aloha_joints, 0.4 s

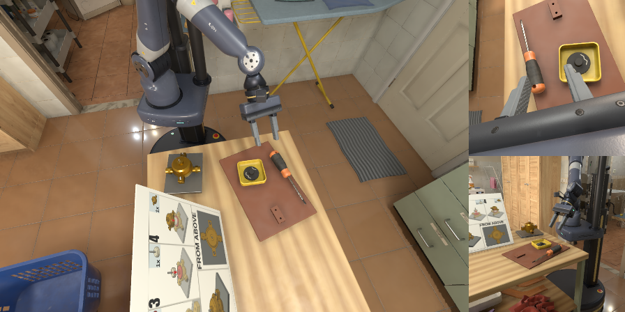R joints -63 27 93 -44 34 -111, 375 435 986, 57 28 -77, 44 -90 0, 50. Torso joints 462. Base. Camera 774 362 1507, -53 -3 -84, -7 100 0
[-1.104, 0.476, 1.626, -0.764, 0.593, -1.938, 0.45, 0.462, 0.000, 0.000, 0.000]

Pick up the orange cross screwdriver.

[-1.135, 0.544, 1.524, -0.716, 0.604, -2.017, 0.45, 0.462, 0.000, 0.000, 0.000]
